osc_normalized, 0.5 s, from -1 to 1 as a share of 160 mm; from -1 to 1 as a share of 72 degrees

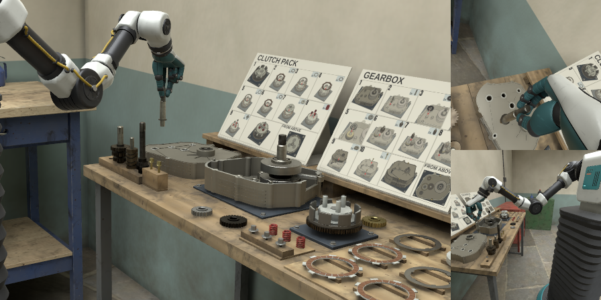R 620 -315 231, 1 0 -100, 100 6 1, 4, tips 16 36 124, 25 57 125, 6 53 125, -10 43 55, -22 42 51. Base. Camera -1169 -1126 534, 92 32 -23, 33 -94 3

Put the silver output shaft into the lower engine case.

[-0.149, -0.676, 0.023, 0.001, -0.004, -0.238, 1.00, 0.000, 0.000, 0.000, 0.000, 0.000, 0.000, 0.000, 0.000, 0.000, 0.000, 0.000, 0.000, 0.000, 0.000, 0.000, 0.000, 0.000, 0.000]
